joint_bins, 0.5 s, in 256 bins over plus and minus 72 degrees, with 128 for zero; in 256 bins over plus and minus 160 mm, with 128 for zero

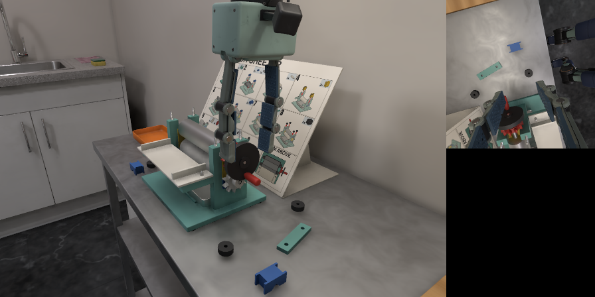R joints 34 21 31 115 -13 51 -87, 437 -56 1000, -5 1 -100, -100 -1 5, 57. Torso joints 387. Base. Camera 186 -389 1171, 49 78 -40, 84 -54 -2

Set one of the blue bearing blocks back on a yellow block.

131 146 116 138 114 97 127 106 128 128 128 128
